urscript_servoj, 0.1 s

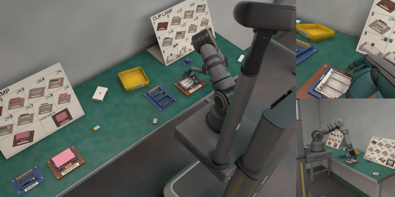R joints 12 59 -37 112 -74 -73 72, 414 -152 28, 4 52 -85, 100 -4 3, 48, tips 13 -1 105, 13 82 105, 5 36 60. Torso joints 577. Base. Camera -338 738 1252, 50 -40 -77, -63 -77 -1
servoj([0.2032, 1.0369, -0.6491, 1.9565, -1.2959, -1.2733, 1.2583])
rq_move(104)
set_thumb([0.013, -0.001, 0.105])
set_index([0.013, 0.082, 0.105])
set_middle([0.005, 0.036, 0.060])
set_torso([0.577])
set_base([0.000, 0.000, 0.0000])

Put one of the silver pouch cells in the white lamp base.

servoj([0.1646, 0.9786, -0.6992, 1.9916, -1.3287, -1.2884, 1.2952])
rq_move(94)
set_thumb([0.012, -0.003, 0.105])
set_middle([0.005, 0.036, 0.061])
set_base([0.000, 0.000, -0.0004])
